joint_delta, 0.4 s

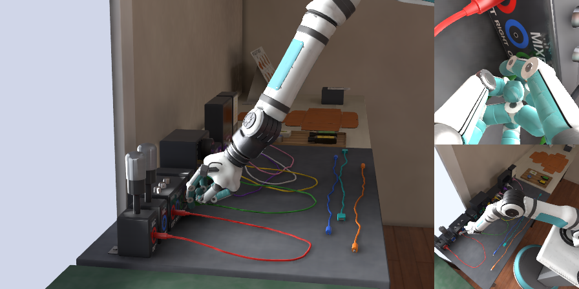R joints -24 70 80 75 -20 21, 749 224 37, 63 -7 -77, 15 -97 21, 14, tips 0 14 125, 7 -10 145, 4 12 145, 15 -11 103, 22 8 80. Torso joints 813. Base. Camera 407 1730 519, 18 -96 -21, -98 -19 0

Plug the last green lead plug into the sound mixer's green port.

R502502493510502488505t500514476i493511495m499486494r497494490l498499513
